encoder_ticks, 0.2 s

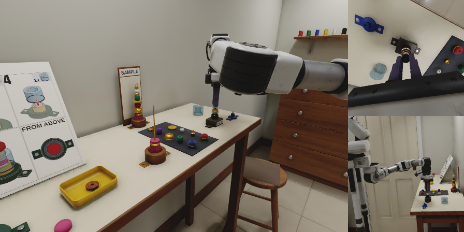R joints -41 95 79 112 81 98 88, 674 -118 94, 0 -1 -100, -35 94 -1, 17. Torso joints 601. Camera 479 622 291, 44 -84 -32, -89 -46 0
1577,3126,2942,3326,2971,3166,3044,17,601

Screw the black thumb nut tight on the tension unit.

1577,3126,2942,3326,2971,3166,3044,42,601
